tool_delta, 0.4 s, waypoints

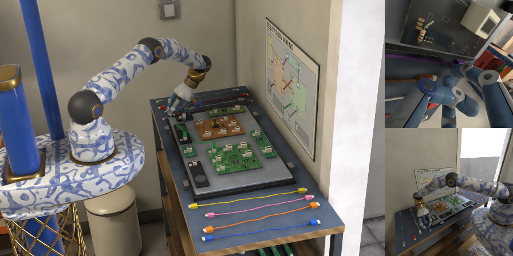R -154 1036 1982, -56 82 -11, -81 -57 -15, 17, tips 0 28 102, 9 6 146, -10 6 146. Base. Camera 1053, -3 49 87, 100 6 0

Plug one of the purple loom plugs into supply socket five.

R500518513500500500501t500500499i502500502m500500500 B500500500
